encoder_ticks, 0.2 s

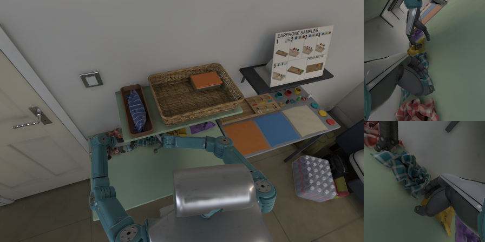R joints 75 8 -82 77 28 -71 67, 600 23 59, 5 0 -100, 99 13 5, 35, tips 15 22 125, 21 72 125, 4 72 125. L joints 60 25 -25 58 73 -83 -67, 609 228 65, 2 -5 -100, -27 96 -5, 36, tips 15 -21 124, 21 -72 125, 4 -72 125. Torso joints 239. Base. Camera 43 136 1095, 53 -24 -81, -33 -94 6
2903,2136,1116,2927,2366,1243,2813,35,15,22,125,21,72,125,4,72,125,2725,2332,1760,2708,2873,1098,1281,36,15,-21,124,21,-72,125,4,-72,125,239,0,0,2048

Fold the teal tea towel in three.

2916,2153,1105,2915,2413,1324,2709,35,15,22,125,21,72,125,4,72,125,2727,2326,1757,2703,2865,1111,1281,36,15,-22,124,21,-72,125,4,-72,125,239,0,0,2048
